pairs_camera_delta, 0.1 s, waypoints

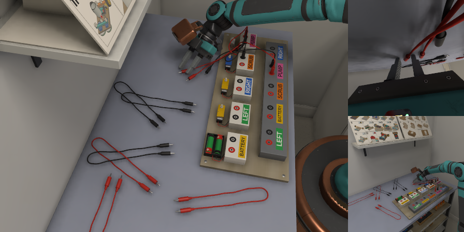R 43 -177 1214, -56 81 19, 67 58 -46, 28. Camera 852, 0 -63 -78

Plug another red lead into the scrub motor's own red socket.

position x=+2 y=-1 z=+0 rotation rx=+0.4 ry=+0.3 rz=-0.2 grip=-28
